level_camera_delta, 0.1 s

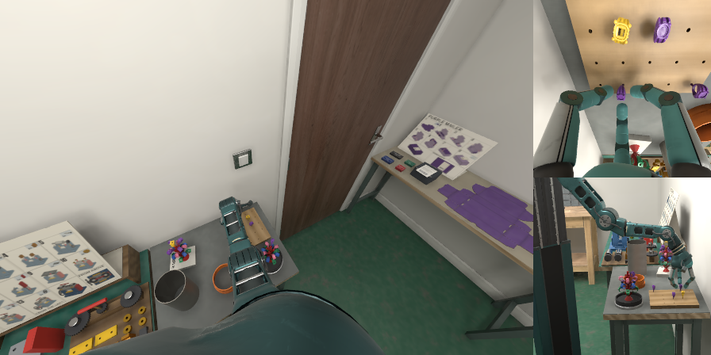R -173 830 457, -12 99 -6, -3 -7 -100, 27, tips 0 -24 152, 20 11 153, -17 10 152. Base. Head 20 47. Camera 880, 0 73 68, 100 0 0

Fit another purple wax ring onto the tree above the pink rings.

R500500500500500499501t500500500i500500500m500500500 B500500500 E501501
